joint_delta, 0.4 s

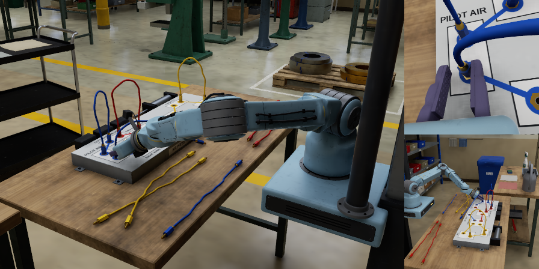R joints -70 78 -66 107 -14 -34 -81, 658 241 73, 85 1 -52, 2 -100 1, 26. Torso joints 570. Base. Camera -180 1164 685, 46 -79 -42, -86 -50 1

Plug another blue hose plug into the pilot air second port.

R487465494534479486493500 B500500500
